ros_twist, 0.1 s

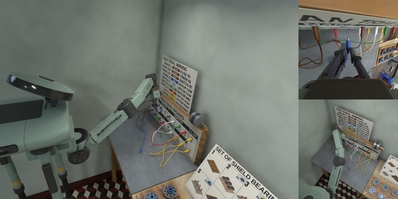R 827 175 196, 9 -45 -89, -4 -89 45, 11. Base. Camera 241 -801 867, 41 79 -46, 90 -43 7

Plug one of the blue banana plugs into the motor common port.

twist: {linear: {x: 0.028, y: -0.108, z: -0.197}, angular: {x: -0.05, y: -0.02, z: 0.04}}
gripper: {position: 0.001}
cmd_vel: {linear: {x: 0.000, y: 0.000}, angular: {z: 0.00}}
